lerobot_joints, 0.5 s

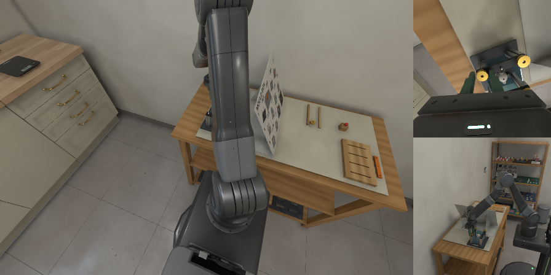R joints -32 45 86 0 49 50, 525 217 124, 0 0 -100, -29 -96 0, 32. Torso joints 498. Base. Camera -101 27 728, 53 20 -82, 35 -94 0
{"j1.pos": -32.3, "j2.pos": 44.6, "j3.pos": 86.0, "j4.pos": -0.1, "j5.pos": 49.4, "j6.pos": 49.5, "grip.pos": 29, "t1.pos": 498.3, "forward.pos": 0.0, "left.pos": 0.0, "turn_left.pos": 0.0}

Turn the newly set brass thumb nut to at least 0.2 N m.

{"j1.pos": -32.3, "j2.pos": 44.7, "j3.pos": 85.9, "j4.pos": -0.2, "j5.pos": 49.5, "j6.pos": -17.8, "grip.pos": 29, "t1.pos": 498.3, "forward.pos": 0.0, "left.pos": -0.2, "turn_left.pos": 0.0}
